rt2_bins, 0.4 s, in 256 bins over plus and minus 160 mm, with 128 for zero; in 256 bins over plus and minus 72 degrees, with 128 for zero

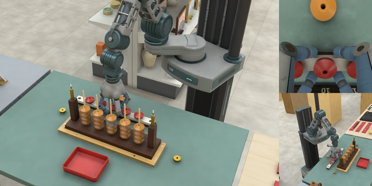R 505 -56 28, 0 0 -100, 42 91 0, 49, tips 0 -35 157, 35 0 157, 0 33 157, -33 0 158. Base. Camera 1262 828 1044, -56 -54 -62, -70 71 1

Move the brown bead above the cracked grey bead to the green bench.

0 128 128 146 128 128 128 176 128 128 128 128 128 128 128 128 128 128 128 128 128 128 128
